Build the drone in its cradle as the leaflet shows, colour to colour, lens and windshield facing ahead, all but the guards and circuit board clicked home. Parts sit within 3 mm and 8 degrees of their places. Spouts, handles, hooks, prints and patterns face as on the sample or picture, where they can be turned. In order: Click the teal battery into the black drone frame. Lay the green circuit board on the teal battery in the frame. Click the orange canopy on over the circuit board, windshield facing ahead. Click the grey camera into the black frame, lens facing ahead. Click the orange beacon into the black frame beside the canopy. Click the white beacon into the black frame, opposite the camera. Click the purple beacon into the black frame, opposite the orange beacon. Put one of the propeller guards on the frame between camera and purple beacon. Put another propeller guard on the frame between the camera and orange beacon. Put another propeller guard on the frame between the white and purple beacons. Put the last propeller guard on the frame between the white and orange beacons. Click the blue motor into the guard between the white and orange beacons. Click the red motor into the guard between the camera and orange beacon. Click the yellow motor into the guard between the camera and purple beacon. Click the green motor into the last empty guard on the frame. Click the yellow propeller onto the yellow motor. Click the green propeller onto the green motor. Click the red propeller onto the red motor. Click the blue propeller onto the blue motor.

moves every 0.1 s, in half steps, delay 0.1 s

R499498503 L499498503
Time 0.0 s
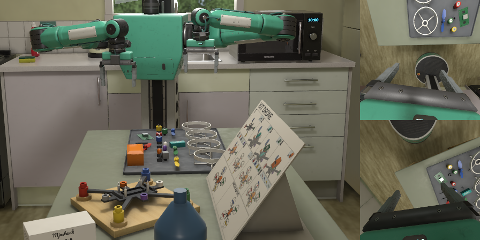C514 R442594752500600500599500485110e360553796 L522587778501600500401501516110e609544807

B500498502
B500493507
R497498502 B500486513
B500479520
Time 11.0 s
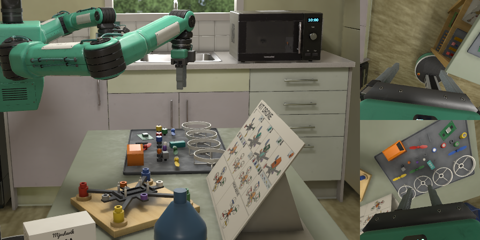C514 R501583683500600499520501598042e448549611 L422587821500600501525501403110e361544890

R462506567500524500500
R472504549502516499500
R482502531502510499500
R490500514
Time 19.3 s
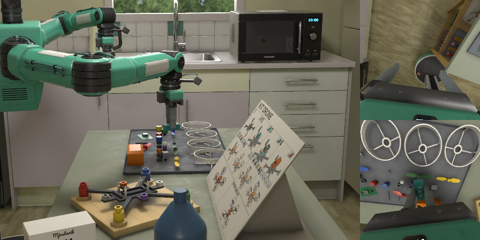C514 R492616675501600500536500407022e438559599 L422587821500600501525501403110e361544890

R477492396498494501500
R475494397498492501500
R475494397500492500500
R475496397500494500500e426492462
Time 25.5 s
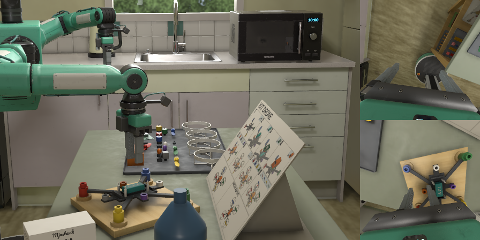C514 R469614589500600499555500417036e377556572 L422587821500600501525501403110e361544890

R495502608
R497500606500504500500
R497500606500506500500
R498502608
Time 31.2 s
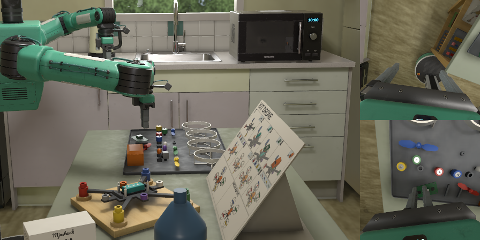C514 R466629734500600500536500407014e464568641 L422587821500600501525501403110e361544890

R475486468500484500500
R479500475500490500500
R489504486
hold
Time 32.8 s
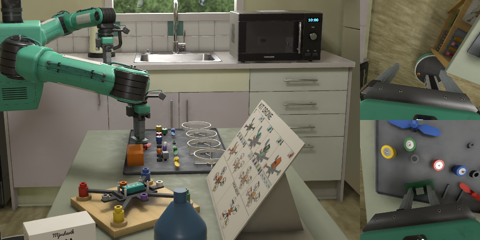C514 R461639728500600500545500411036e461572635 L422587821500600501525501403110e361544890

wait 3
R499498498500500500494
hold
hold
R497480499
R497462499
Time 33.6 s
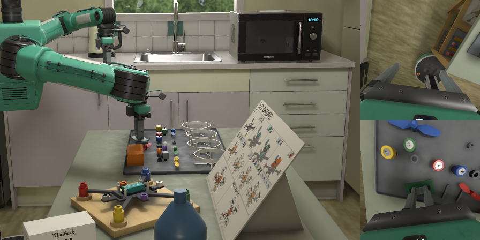C514 R461639728500600500545500411019e461572635 L422587821500600501525501403110e361544890

R499444498
R500432496500502500500
R501426476500510500500
R501432450500518500500
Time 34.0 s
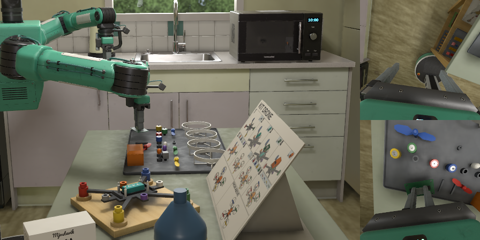C514 R461628728500600500545500410019e462567635 L422587821500600501525501403110e361544890

R502454418500524500500e464472421
R502474399500526500500e449482405
R504484391500526500500e437488398
R503490389500528500500e430490405
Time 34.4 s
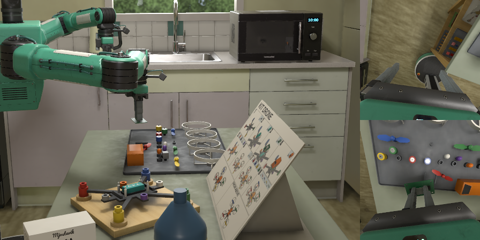C514 R462618715501600500532500405019e454561619 L422587821500600500525501403110e361544890

R503494389498528501500
R504492391498528501500
R502496392500526500500
R504496391500526500500
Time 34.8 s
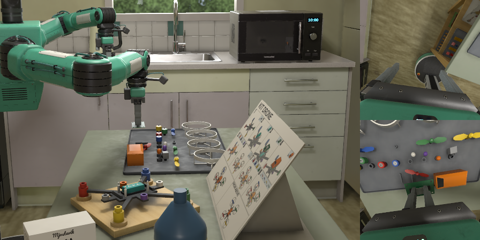C514 R463616688500600500509500400019e438560598 L422587821500600501525501403110e361544890

R503496389498528501500
R502496392498528501500
R504498391499528498500
R504498391499528498500
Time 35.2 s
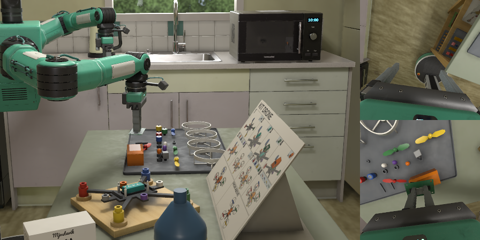C514 R464615667500600500491500400019e417559584 L422587821500600501525501403110e361544890

R502498392500526500500
R502498392500526500500
R504498391497528499500
R504498391497528499500
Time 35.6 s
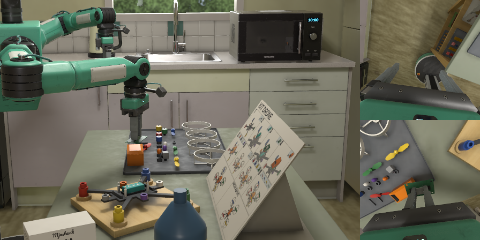C514 R466615641500600501468501405019e398558576 L422587821500600501525501403110e361544890

R502500392500528500500
R502502392500528500500e448500488
R502502392497526499500e456504490
R502502392497526499500
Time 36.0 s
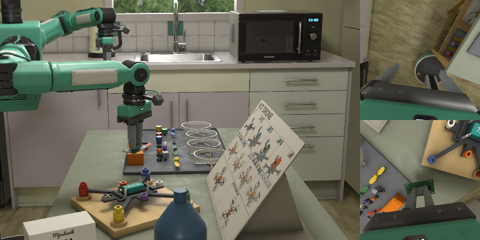C514 R467616620500600501451500413019e385556573 L422587821500600501525501403110e361544890

R502502392500528500500
R502504392500528500500
R503504394499526498500
R503504396497526499500e492502498
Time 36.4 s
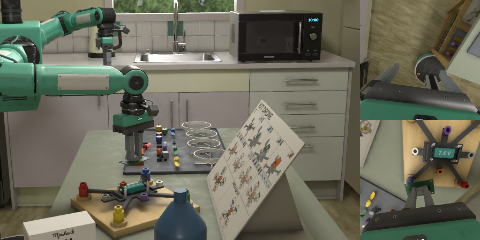C514 R468617593500600501432500426019e378556572 L422587821500600501525501403110e361544890

R502502406497524499500e497504499
R502502421497520499500e504504500
R500500443499514498500
R499500465500508500500
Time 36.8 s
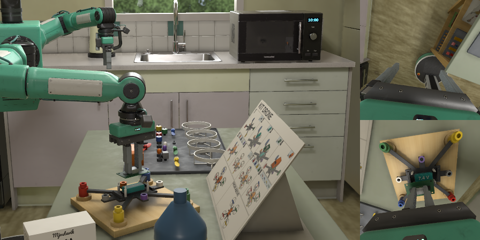C514 R469618573500600500420500439019e376556572 L422586821500600501525501403110e361544890

R498498482
hold
hold
hold
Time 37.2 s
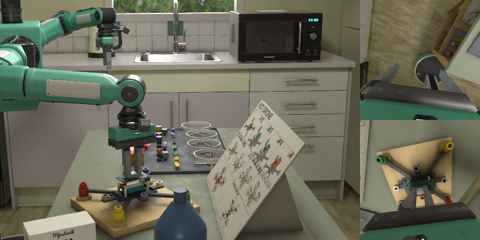C514 R470618567500600500418500442019e377556572 L422587821500600501525501403110e361544890

hold
hold
R499496506
R497496507
hold
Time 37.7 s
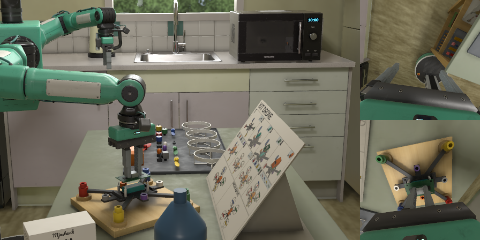C514 R470618568500600500418500442019e377556572 L422587821500600501525501403110e361544890

hold
hold
R497504499
R497512499499502498500
R498518501
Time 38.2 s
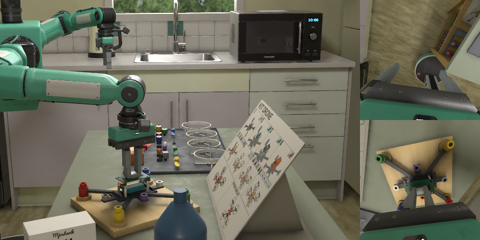C514 R469619568500600500418500442019e376556572 L422587821500600501525501403110e361544890

R498518501500500500500
R498514501
R498508501
hold
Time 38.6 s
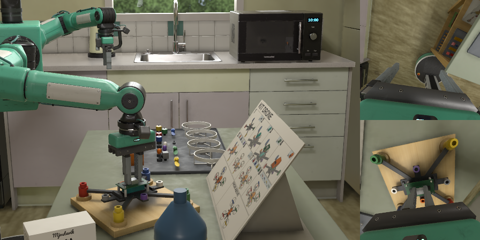C514 R470623568500600500418500443019e377556572 L422587821500600501525501403110e361544890

hold
R497500502500500500510
R498500501500500500509
hold
hold
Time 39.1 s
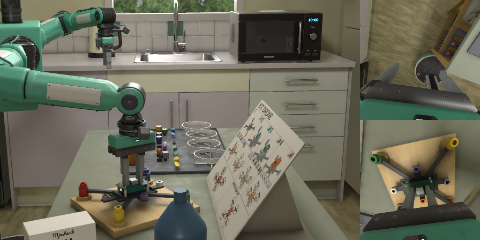C514 R469624568500600500418500443028e377556572 L422587821500600501525501403110e361544890

R497490502
R497478502
R497462514500502500540
R496446535500508500500
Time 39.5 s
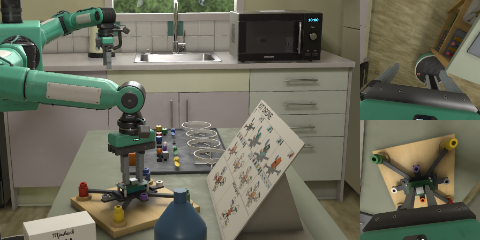C514 R469622568500600500418500443028e377556572 L422587821500600501525501403110e361544890

R494452561500512500500
R494476587500514500500e499504498
R492496602500516500500e507506500
R492502607500516500500e513504501
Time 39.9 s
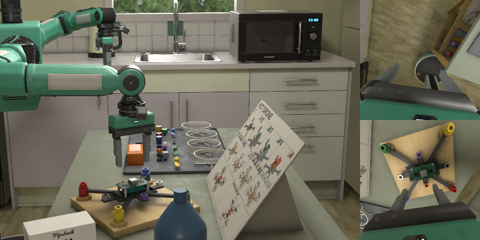C514 R469614577500600500414500448068e375556572 L422586821500600501525501403110e361544890

R491504605500516500500
R492502607500514500500
R492500607500514500500
R492500607500516500500
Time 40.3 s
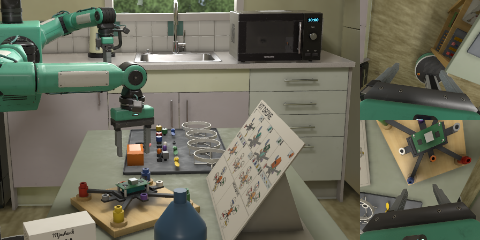C514 R467614603500600499408500460068e379556572 L422587821499600501525501403110e361544890

R492502607503516501500
R491506605503516501500
R493510604500516500500
R493514604500516500500
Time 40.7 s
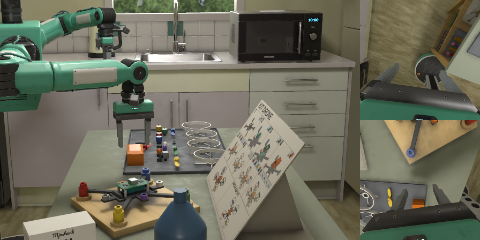C514 R465615626500600500404500471068e388557573 L422587821500600501525501403110e361544890

R492518602500514500500
R491524601502514499500
R491526594502514499500e574508527
R492524581500514500500e572504528
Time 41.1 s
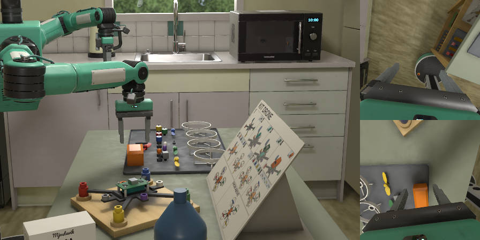C514 R464620648500600499402500482068e403559578 L422587821500600501525501403110e361544890

R495518563500510500500
R496512543
R496506524502502499500
R498502508502502499500
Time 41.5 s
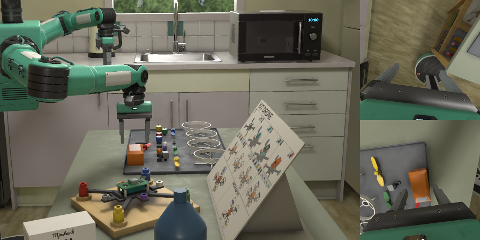C514 R463624662500600499401500489068e415560583 L422587821499600501525501403110e361544890

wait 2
R497498499
hold
R497504499
R497514499
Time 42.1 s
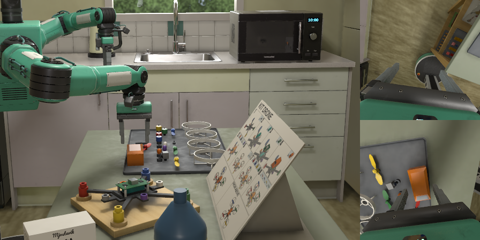C514 R463625663500600500400500490068e416560583 L422587821500600501525501403110e361544890

R497526499
R497534499
R498534501
R498524501
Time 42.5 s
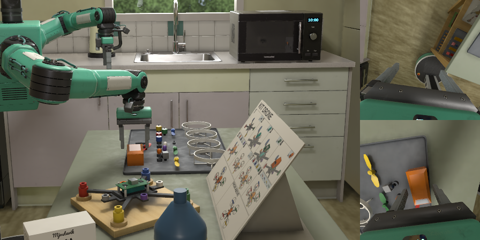C514 R462630663500600500400500490068e416561583 L422587821500600501525501403110e361544890

R498512501
R499504498
hold
hold
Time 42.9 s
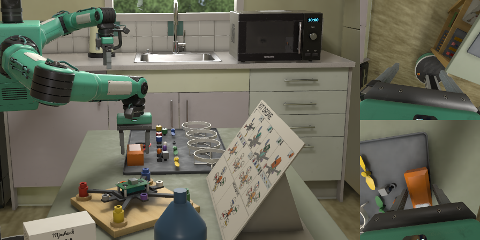C514 R463634663500600500400500490068e417562584 L422587821500600501525501403110e361544890

R497498499500500500477
hold
hold
R498498501
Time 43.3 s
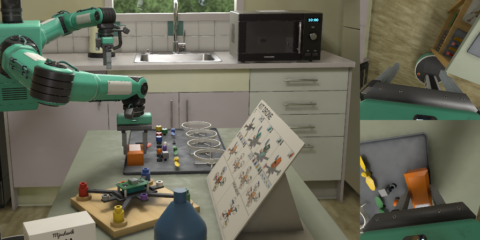C514 R463634663500600500400500490052e417562584 L422587821500600501525501403110e361544890

hold
R498498501500500500492
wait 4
R499500498
hold
hold
hold
R499486498
R499470498
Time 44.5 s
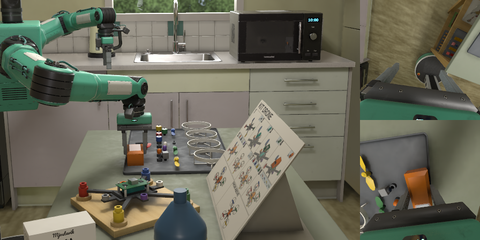C514 R463634663500600500400500490051e417562584 L422587821500600501525501403110e361544890

R498452501
R498440501500498500500
R499436491500488500500
R499438479500476500500
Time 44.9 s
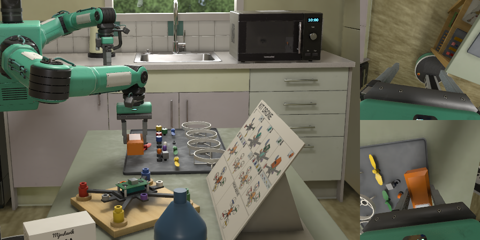C514 R463623663500600500401500488051e416561583 L422587821500600501525501403110e361544890

R501450461500466500500
R502464447500462500500
R502474437500462500500
R503480434500462500500
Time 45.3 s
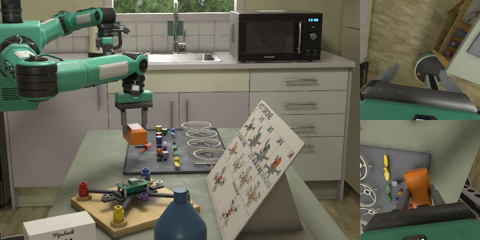C514 R463614654500600500407500464051e408558580 L422587821500600501525501403110e361544890

R503482434500462500500
R501486435500460500500
R503488434500460500500
R502490432499462498500
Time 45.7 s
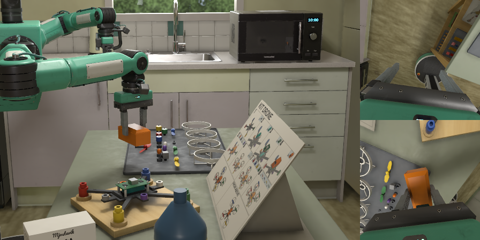C514 R464611639500600501422500438051e397557576 L422587821500600501525501403110e361544890

R502490432499462498500
R502492432500460500500
R503494434500460500500e471504492
R503496434500462500500e472506494
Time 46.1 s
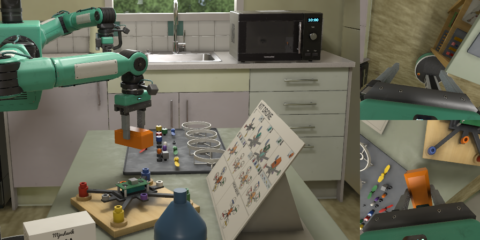C514 R465609624500600501443500418051e388556573 L422587821500600501525501403110e361544890

R502496432500462500500e475502494
R500498433499460498500e476500496
R501498435499460498500
R503496434500462500500
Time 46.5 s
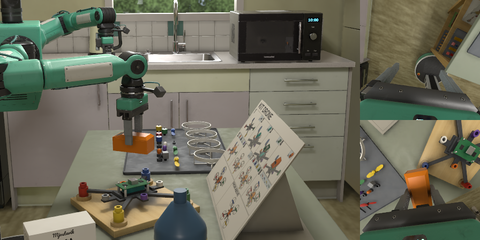C514 R467609610500600500469501405051e382557572 L422587821500600501525501403110e361544890

R502496432500462500500
R502496432499460498500
R502494432499460498500
R503494434500460500500
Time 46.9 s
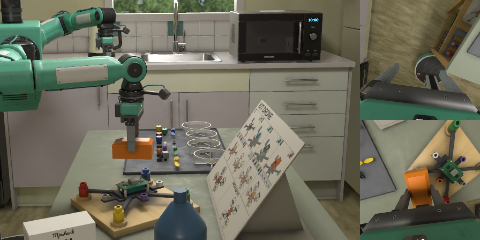C514 R468609595500600501498501400051e377556572 L422587821500600501525501403110e361544890

R501494435500462500500e498506497
R501494435499462498500
R503494434499460498500
R503498434498460501500
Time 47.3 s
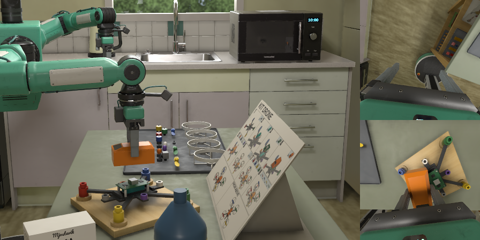C514 R469608581500600501527501404051e376557572 L422587821500600501525501403110e361544890

R502510440498462501500
R500524448499464498500
R500530469499472498500
R500526488499482498500
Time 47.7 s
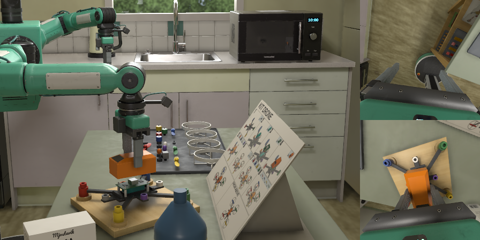C514 R470612568500600500552500415051e376556572 L422587821500600501525501403110e361544890

R499514498500490500500
hold
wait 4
R498496504
hold
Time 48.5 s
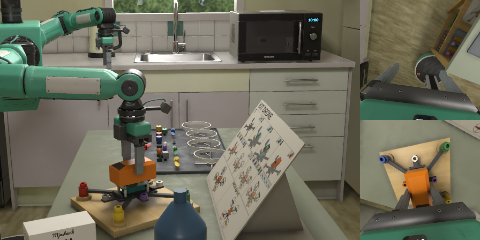C514 R470615567500600500557500418051e377556572 L422587821500600501525501403110e361544890

R497496502
hold
hold
R498504501
R498512504
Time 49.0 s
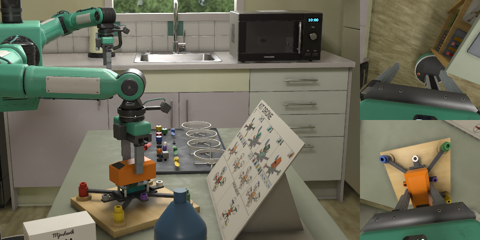C514 R470615568500600500557500418051e376556572 L422587821500600501525501403110e361544890

R498514504
R498514501
R498514501
R498512501
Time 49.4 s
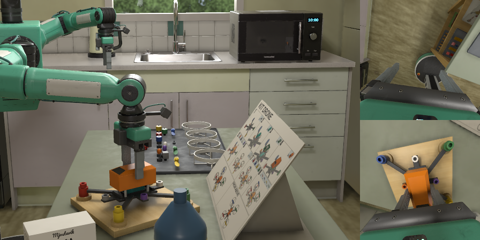C514 R470619568500600500557501418051e377556572 L422587821500600501525501403110e361544890

R498506501
hold
R497498502
hold
R498498501
R498506501
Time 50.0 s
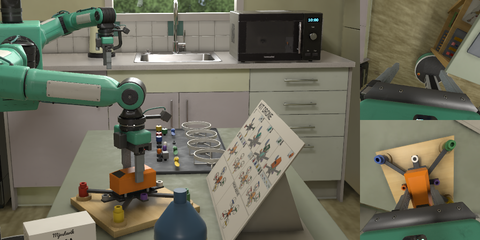C514 R470620568500600500557500418051e377556572 L422587821500600501525501403110e361544890

R498518501
R498524501e503506498
R498522501e504508500
R498518501
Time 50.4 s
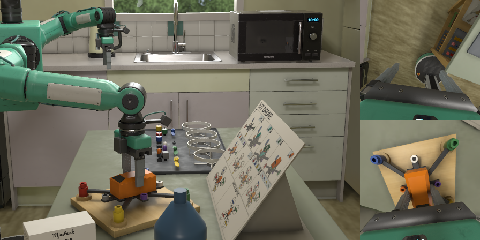C514 R470623568500600500557500418052e377556572 L422586821500600501525501403110e361544890

hold
hold
R498508501
R497500499500500500510
